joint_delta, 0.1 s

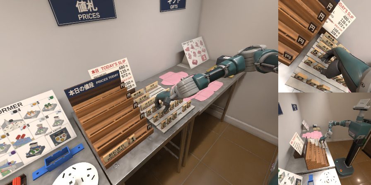R joints 74 52 -96 121 26 -69 84, 524 -116 50, 12 0 -99, 99 1 12, 22, tips 15 29 124, 24 66 125, 6 66 125, -10 40 66, -21 39 60. Torso joints 693. Base. Camera 152 292 519, 68 -49 -54, -63 -77 -9

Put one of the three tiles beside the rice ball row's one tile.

R487492496490488499506499t500500500i500500500m500500500r500500500l500500500 B500500500
